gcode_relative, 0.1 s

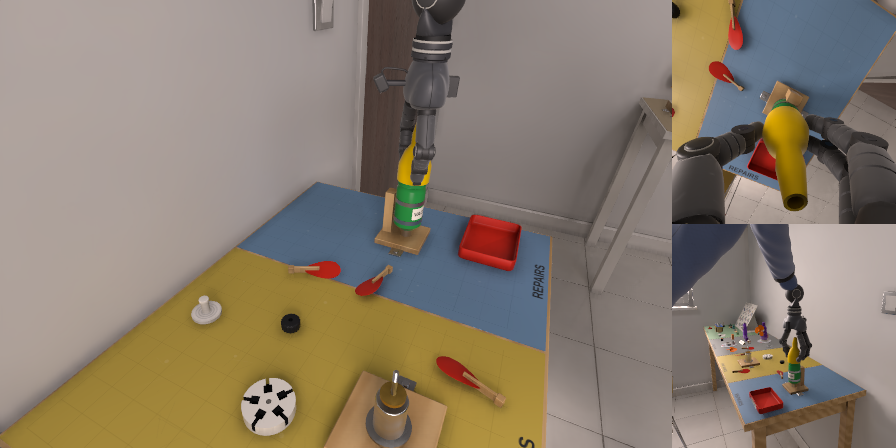R 664 -237 163, 1 0 -100, 35 -94 0, 49, tips 0 -36 176, 15 36 178, -15 36 178. Base. Camera 535 401 436, 34 -77 -54, -91 -41 1

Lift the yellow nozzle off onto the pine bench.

G91 G1 X0.7 Y0.2 Z2.8 A0.0 B0.0 C0.0 S34.6
